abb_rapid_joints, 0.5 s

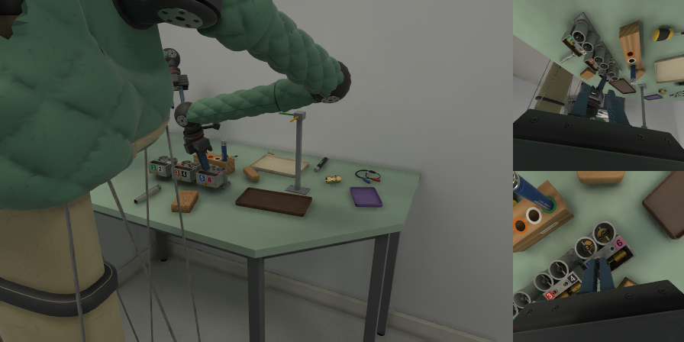R joints 63 20 -104 104 46 -83 124, 617 57 87, 22 -13 -97, -52 -86 0, 6. L joints 53 41 -57 81 101 -102 77, 774 252 260, -50 -42 -75, 64 -76 0, 30. Torso joints 930. Base. Camera -571 -628 658, 85 35 -40, 37 -93 -1
T_ROB_R: MoveAbsJ [63.3,20.3,-103.6,103.5,45.9,-83.4,123.9], vmax, fine, tool0;
T_ROB_R: g_MoveTo 6.4;
T_ROB_L: MoveAbsJ [52.7,40.7,-57.5,80.7,101.4,-102.4,76.6], vmax, fine, tool0;
T_ROB_L: g_MoveTo 30.4;
Set_torso [929.9];
Set_base [0.0,0.0,0.0];

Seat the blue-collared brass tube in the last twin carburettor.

T_ROB_R: MoveAbsJ [62.2,22.4,-100.2,101.4,55.3,-77.8,117.4], vmax, fine, tool0;
T_ROB_R: g_MoveTo 20.4;
T_ROB_L: MoveAbsJ [52.7,40.7,-57.5,80.7,101.3,-102.4,76.5], vmax, fine, tool0;
Set_base [0.0,0.1,0.0];
